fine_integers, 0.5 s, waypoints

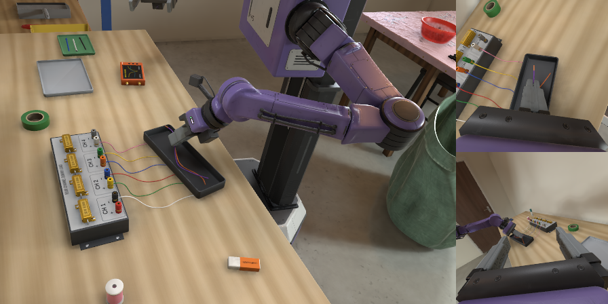R 445 -47 225, 32 94 -7, 93 -33 -15, 94. L 429 327 46, 52 -37 -77, -82 -45 -34, 0. Camera 605 1040 630, -32 -71 -63, -95 28 16
44532,-4659,22509,-15539,-9466,-13033,9400,42908,32724,4625,24457,-16342,10566,48

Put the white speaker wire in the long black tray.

44535,-4664,22505,-15538,-9466,-13033,9400,42915,32719,4621,24459,-16337,10570,1748
